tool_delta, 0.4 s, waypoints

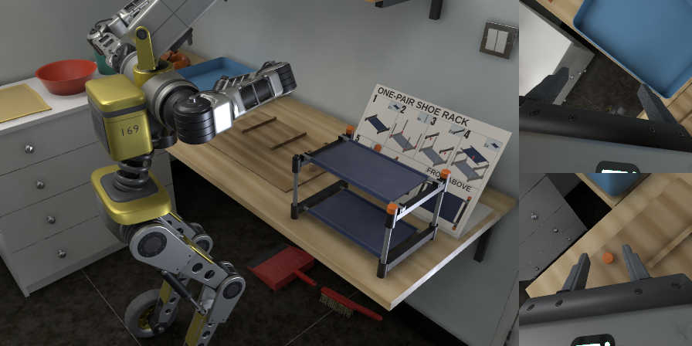R -148 792 1569, -10 77 63, 99 0 16, 52. L -327 597 1863, 4 96 29, 90 10 -43, 110. Base. Camera 859, -1 55 84, 100 1 0

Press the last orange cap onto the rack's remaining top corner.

R474500530500500500500 L500500500 B500500500
